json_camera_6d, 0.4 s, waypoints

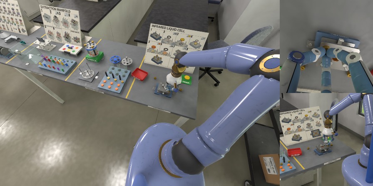R 202 -28 753, -1 53 85, -82 -49 29, 4, tips 0 -11 146, 6 5 146, -10 5 147. Base. Camera 702, 0 -53 -85
{"arm": {"position": [0.202, -0.028, 0.753], "rotation": [-0.568, 0.693, -0.444, -0.823, -0.487, 0.292], "gripper": 0.004, "thumb": [0.000, -0.011, 0.146], "index": [0.006, 0.005, 0.146], "middle": [-0.010, 0.005, 0.147]}, "base": [0.000, 0.000, 0.000]}

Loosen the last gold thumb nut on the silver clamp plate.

{"arm": {"position": [0.202, -0.026, 0.754], "rotation": [0.361, 0.791, -0.494, -0.933, 0.301, -0.199], "gripper": 0.010, "thumb": [0.000, -0.010, 0.147], "index": [0.018, 0.003, 0.149], "middle": [-0.009, 0.006, 0.146]}, "base": [0.000, 0.000, 0.000]}
